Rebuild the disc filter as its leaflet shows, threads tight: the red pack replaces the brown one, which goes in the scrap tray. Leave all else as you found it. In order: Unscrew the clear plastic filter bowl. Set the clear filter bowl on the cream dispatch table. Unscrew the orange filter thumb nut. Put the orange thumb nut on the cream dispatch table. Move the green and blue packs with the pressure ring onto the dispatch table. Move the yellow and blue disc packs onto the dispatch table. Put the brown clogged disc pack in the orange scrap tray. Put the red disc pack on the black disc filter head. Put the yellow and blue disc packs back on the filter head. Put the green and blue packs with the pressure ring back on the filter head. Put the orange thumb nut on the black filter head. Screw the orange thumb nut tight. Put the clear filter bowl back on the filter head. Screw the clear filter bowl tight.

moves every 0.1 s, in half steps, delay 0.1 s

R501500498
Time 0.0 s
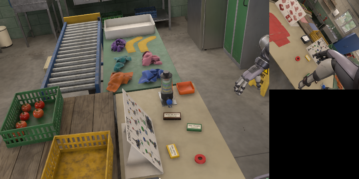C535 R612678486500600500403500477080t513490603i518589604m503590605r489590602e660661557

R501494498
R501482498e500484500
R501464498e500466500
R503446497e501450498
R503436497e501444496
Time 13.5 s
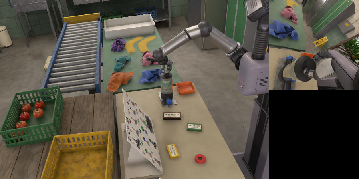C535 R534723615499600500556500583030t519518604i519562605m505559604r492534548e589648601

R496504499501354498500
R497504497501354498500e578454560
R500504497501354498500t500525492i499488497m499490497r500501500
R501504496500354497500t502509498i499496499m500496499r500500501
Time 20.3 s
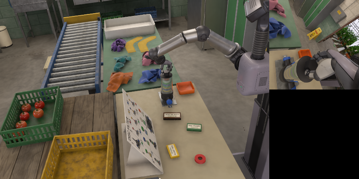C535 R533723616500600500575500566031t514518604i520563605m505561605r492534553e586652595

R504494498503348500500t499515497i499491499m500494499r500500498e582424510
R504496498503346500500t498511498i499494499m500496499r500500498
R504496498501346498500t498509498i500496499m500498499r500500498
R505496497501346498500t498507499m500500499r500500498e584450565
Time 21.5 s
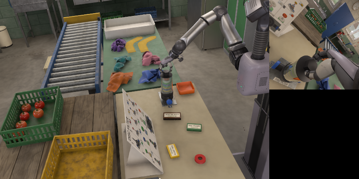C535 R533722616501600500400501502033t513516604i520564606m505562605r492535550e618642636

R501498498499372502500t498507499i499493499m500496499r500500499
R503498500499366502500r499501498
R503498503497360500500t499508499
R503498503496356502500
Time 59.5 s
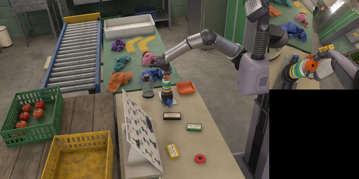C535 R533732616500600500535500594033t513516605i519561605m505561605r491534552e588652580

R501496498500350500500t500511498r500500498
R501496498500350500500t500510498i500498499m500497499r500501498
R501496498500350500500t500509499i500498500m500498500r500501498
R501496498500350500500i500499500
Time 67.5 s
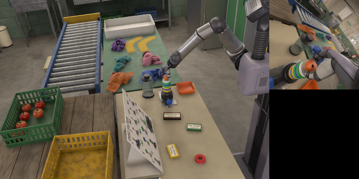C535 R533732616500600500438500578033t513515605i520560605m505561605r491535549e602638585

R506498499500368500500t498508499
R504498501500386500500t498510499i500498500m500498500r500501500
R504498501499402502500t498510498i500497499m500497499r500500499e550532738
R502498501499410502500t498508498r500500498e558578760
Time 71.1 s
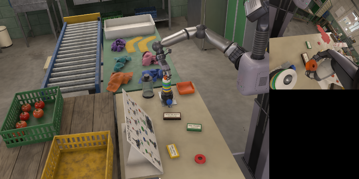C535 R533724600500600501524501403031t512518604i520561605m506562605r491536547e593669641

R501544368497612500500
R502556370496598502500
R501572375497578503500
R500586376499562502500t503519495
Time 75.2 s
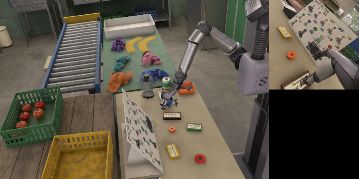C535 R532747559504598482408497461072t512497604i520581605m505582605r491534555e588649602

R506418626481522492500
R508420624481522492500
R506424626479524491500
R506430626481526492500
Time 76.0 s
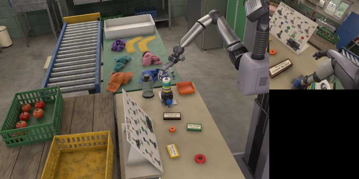C535 R533725600504592461401499486072t512497604i520581605m505582605r491534555e613647640

R504528591494508498500
R503552564
R502574535498502499500
R500586516
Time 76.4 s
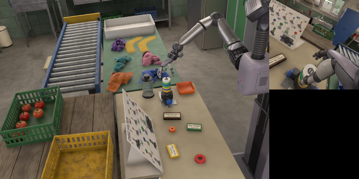C535 R533730615504591458401499490072t512497604i520581605m505582605r491534555e618654649

R500584503
R500572500t500504500i500496500m500495500
R501552498t500512500i500488500m500487500
R501532498i500488500m500487501
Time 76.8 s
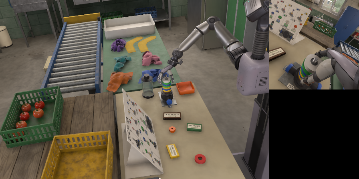C535 R533743616504591458400500490067t512499605i520579605m505579605r491534555e614662653

R501516498500502500500t500511500i500490500m500489501
Rt501500500i500499500m501500500
Rt500512500i499495500m500495499r500500499
Rt501525496i498489499m500489497r500500497
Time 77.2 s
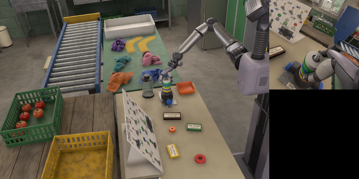C535 R533746616503591458400500491052t513506605i520570605m505571606r491534555e613664654

Rt502535492i498483498m500483496
hold
Rt502534491i498481497m500481495r500500498
Rt501533492r500500498
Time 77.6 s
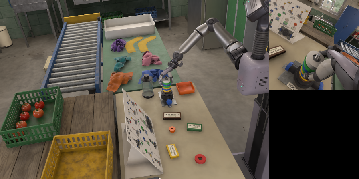C535 R533746616503591458400500491048t513509605i520569605m505570605r492534553e613664654

Rt501530493i499483497m499483496r500500498
Rt500527494i499484498m499485497r500500498
Rt500524495i499487498m500487497r500500498
R501494498t500522496i498488499m500488498r500501498
R501482498t500521497i498489499m500489498r500501498
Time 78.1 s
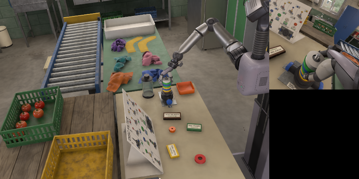C535 R533746616504591458400500491048t513509605i521569605m505570605r492534550e613664654

R501464498t500520497
R501444498i499489499r500501499
R501428498500498500500t501521497r500501499
R501418498t501523496i499488498m500488497
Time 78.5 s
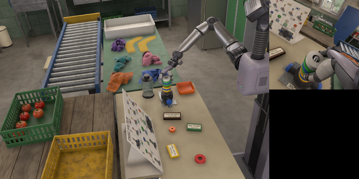C535 R533743616504591458400500491048t512508604i520569605m505570605r491535548e615662653

R501414496t501525496i499487498m500487497
R501414493m500486497
R500426477
R499444460t502525496
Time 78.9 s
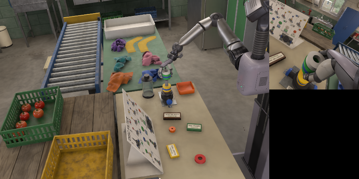C535 R533729616504591458400500490048t512508604i521568605m505570605r491536547e619655650

R499464435
R498482413
R497498395
R496512384
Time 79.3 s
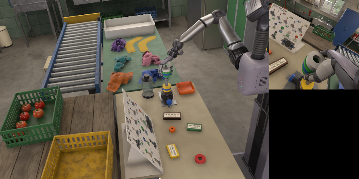C535 R533722608504591458400500490048t512508604i521568605m505569605r491536547e618649644

R497528379
R497544382
R498560388
R497570395t503525496i498488499m500487498
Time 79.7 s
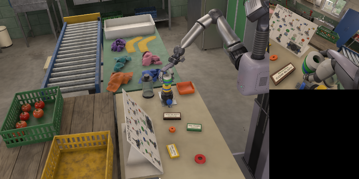C535 R532725589504591458400500490048t512508604i521568605m505569605r491536547e610644634

R498576398
R498578401
R499580402
R499580402
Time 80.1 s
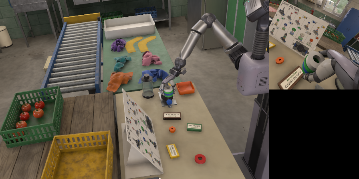C535 R532737573504591458400500490048t512508605i520568606m505569605r491536547e598647624

R500580405
R500576408
R498566419
R500554430
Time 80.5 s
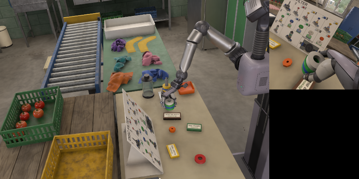C535 R531750557504591458400500490048t513508605i520568606m505569606r491536547e586653611

R500540449
R502526466
R502514481
hold
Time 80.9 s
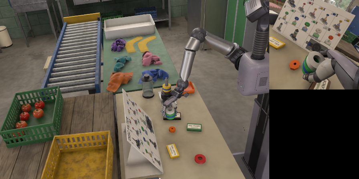C535 R531758548505591458401500490048t513508605i520568606m505569606r491536547e581659603

hold
hold
hold
hold
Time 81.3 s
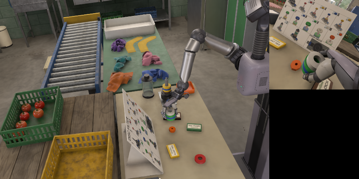C535 R531759547504590458400500490048t513508605i520568606m505569606r491536547e581660602

hold
hold
R502498501
hold
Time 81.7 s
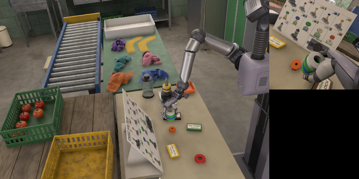C535 R531759547504590458400500490048t513508605i520568606m505569606r491536547e581660602

hold
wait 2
R502500491
R502504478
R503508458
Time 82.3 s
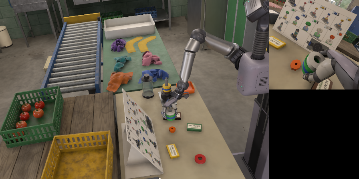C535 R531759547504590458400500490048t513508605i520568606m505569606r491536547e581660602

R504514441
R505518437
R504522441
R504530457
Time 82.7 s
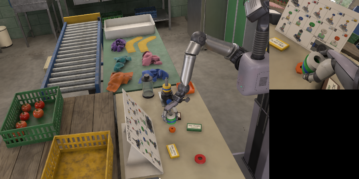C535 R532761540504590458401500490048t513508605i520568606m505569606r491536547e579661595

R502536476
R503534490
R503528497t502518498i499491499m500491498
R501516498t501506500i500497500m500497500
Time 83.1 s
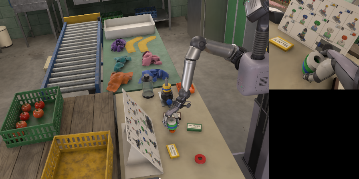C535 R532767535505590458401500490048t513508605i520568606m505569606r491536547e578666589

Rt500499500i500501500m500501500
Rt500498500i500502500m500502500
Rt500498500i500503500m500503500
Rt500497500i500504500m500504500
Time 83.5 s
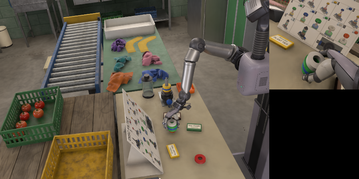C535 R532769534504590458400500490052t513505605i520570606m505571606r491536547e577668589

Rt500490500i500511500m500511500r500499504
Rt500492500m500509500r500498505
Rr500498506
Rr500499504
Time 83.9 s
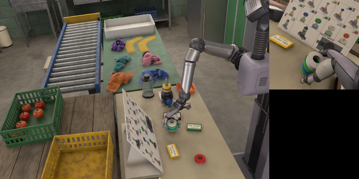C535 R532769534504590458400500490067t513499605i520578606m505579606r492535549e577668589

Rr500500503
Rt500501500r500500502
hold
hold
hold
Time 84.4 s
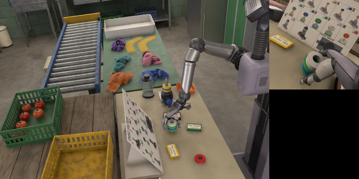C535 R532769534504590458400500490071t513497605i520582606m505582606r492534555e577668589

R501488498
R501476498
R503450500502500501500
R502428501
R502412510
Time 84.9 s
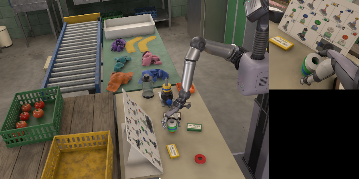C535 R532766534504591458401500490071t513497605i520582606m505582606r492534555e578665589

R504408524
R504414552
R503424582503500500500
R505432609
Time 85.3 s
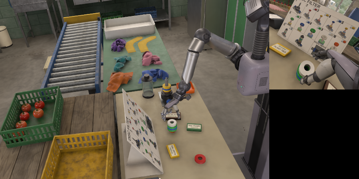C535 R532752538504591458400500490071t513497605i520582606m505582606r492534555e584654592

R506434626503500500500
R509436633503500500500
R509436636503500500500
R508436637503500500500
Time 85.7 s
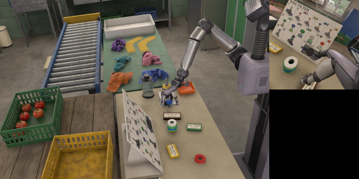C535 R532741557503591460400499490071t513497605i520582606m505582606r492534555e592646609

R508436637503500500500
R508440637503500500500
R506444636503500500500
R506456636503500500500
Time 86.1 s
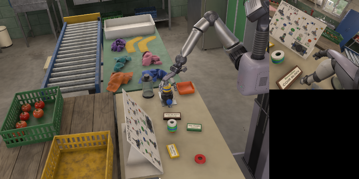C535 R532732577503592461400499490071t513497605i520582606m505582606r492534555e604643626

R506468636503500500500
R505484630503500500500
R506500620
R505526596503500500500
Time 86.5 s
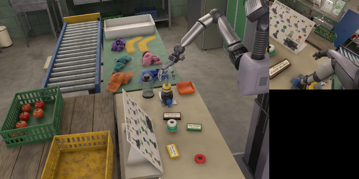C535 R533725602503592462400499490071t513497605i520582606m505582606r492534555e615646639

R503550567
R501574537
R501592518
R501600506
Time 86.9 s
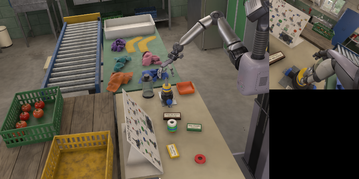C535 R533731615503593462400500490071t513497605i520582606m505582606r492534555e617653647

R502602501
R501590498
R501576498t500504500i500497500m500497500
R501554498t500511500i500489500m500489500
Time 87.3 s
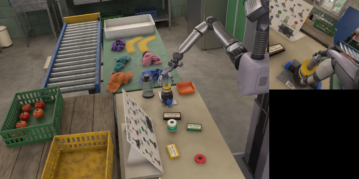C535 R533747616503593463400500490071t513497605i520582606m505582606r492534555e611662651

R501534498t500511500m500489500
R501518498t500510500i500490500m500489500
R501506498500502500500t500503500i499500500m500498500
Rt500515499i499495500m500494499r500500499
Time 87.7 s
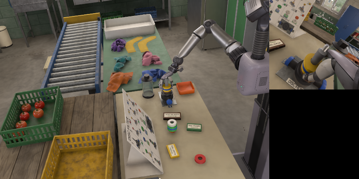C535 R533755616503593463400500490051t513507605i520571606m505571606r492534555e609667653

Rt501528495i499489499m500488497r500500497
Rt502533492i499484498m500484496
R500500497
R500500497500498500500t502534491i498481497m499480495r500500498
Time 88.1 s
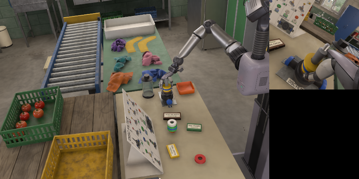C535 R533755616503593463400500491048t514510605i520571606m505571605r492534553e609667653

Rt501533491i498482497r500500498
Rt501531492i498483497m500482495r500500498
Rt501528493i499485498m500484496r500500498
R501498498t500523496i499488499m500487498r500501498
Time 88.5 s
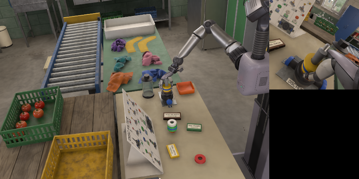C535 R533755616503593463400500490048t513510605i520570605m505570605r492534550e609667653

R501492498t500522496i499490499m500488498r500501498
R501480498t500520497i499491499m500489498
R501460498t500519497r500501499
R501440498t500520497r500501499
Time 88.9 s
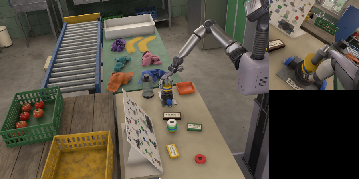C535 R533754616503593463400500490048t513509605i520570605m505570605r492535548e609667653

R501424498t501522496i499490499
R501414498t501524496i499489499m500487497r500501499
R501410498t501525495i498488499m500486497
R501408498t501526495i498487499
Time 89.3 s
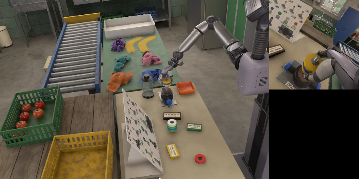C535 R533742616503593463400499490048t513509604i521570605m505570605r492536547e613660651

R501408496
R501410493
R500424477t502526495
R499440460
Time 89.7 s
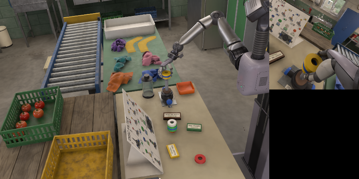C535 R533728616503593463400500490048t512509604i520570606m505570605r492536547e618652647

R499462435
R498480411
R497498389
R494510377
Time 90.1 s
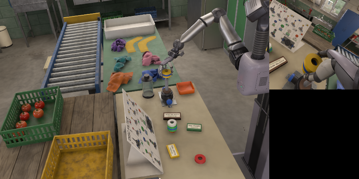C535 R533722605503593463400500490048t512509604i520570606m505570605r492536547e618645641

R495524373
R495536373
R497548377
R497556379
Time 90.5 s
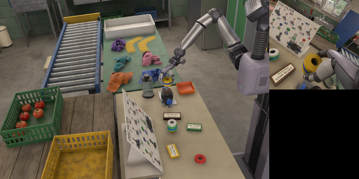C535 R532726585503593463400500490048t512509604i520570606m505570605r492536547e610641629

R497560382
R497564382
R496564384
R498562388
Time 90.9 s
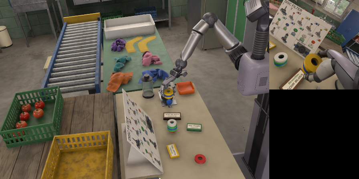C535 R531736567504593463400500490048t512509604i520569606m505570605r492536547e599642616

R499554399
R499546415
R499532438
R501522457
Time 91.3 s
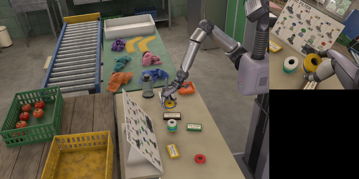C535 R531745551504593463400500490048t512509604i520569606m505570605r492536547e590647601

hold
R502504488
hold
hold
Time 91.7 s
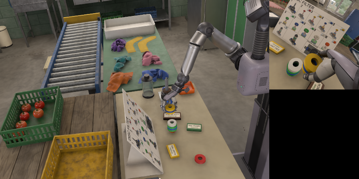C535 R531747547504593463400500490048t512509604i520569606m505570605r492536547e588649596

Rt503525495i499488498
hold
hold
R502500491
R504504480
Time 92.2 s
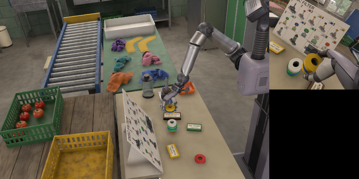C535 R531747547504593463400500490048t513509604i520570605m505570605r492536547e588649596

R506508461
R506514445t501524496i499489499m500487498
R506518438t501523496
R505524443
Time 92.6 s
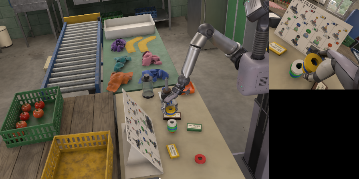C535 R531748543504593463400500490048t513509604i520570605m505570605r492536547e588649591

R504530460m500488497
R503536477t501522496i499490499
R502534491
R503528497t501517498i499492500m500491499
